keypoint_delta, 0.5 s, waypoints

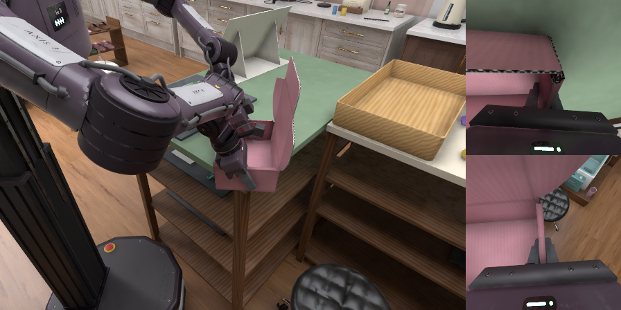R 54 516 551, 46 89 -4, -6 -1 -100, 9. L 67 514 788, 48 87 10, 3 -13 99, 17. Base. Camera 544, 1 61 79, 100 -1 0

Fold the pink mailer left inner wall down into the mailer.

R500499504500500494500499503 L499522499506496495507495504 B500500500
